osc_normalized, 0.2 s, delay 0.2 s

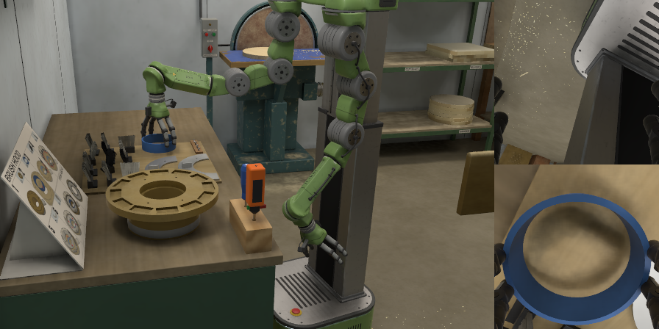R 556 -289 900, 0 0 -100, -42 91 0, 119, tips 19 -68 148, 18 67 148, -18 67 148, -18 -67 148. L 88 215 555, -53 0 -85, 36 -90 -23, 126, tips 18 74 147, 18 -74 147, -18 -74 147, -18 74 147. Base. Camera 1058 1620 1577, -39 -84 -37, -91 41 2

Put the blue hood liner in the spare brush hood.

[0.062, 0.047, 0.209, -0.009, 0.008, -0.014, -0.66, -0.003, -0.007, -0.003, 0.000, 0.016, 0.000, 0.000, 0.016, 0.000, 0.000, -0.016, 0.000, 0.000, 0.000, 0.000, 0.000, 0.000, 0.000, -1.00, 0.000, 0.000, 0.000, 0.000, 0.000, 0.000, 0.000, 0.000, 0.000, 0.000, 0.000, 0.000, 0.000, 0.000, 0.000]
